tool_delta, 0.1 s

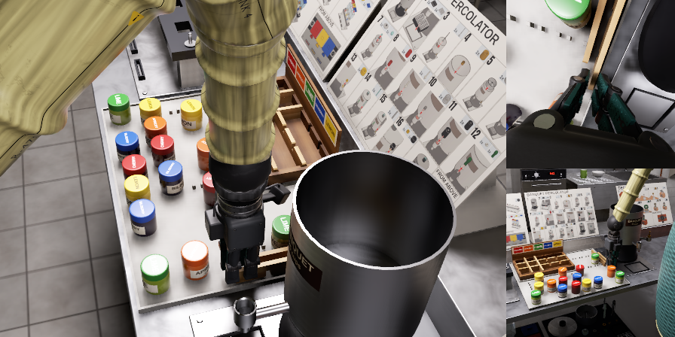R -4 794 602, 0 100 0, 30 0 -96, 16. Camera 842, 2 69 72, 100 -2 0

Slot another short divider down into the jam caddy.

R499501500500500501484
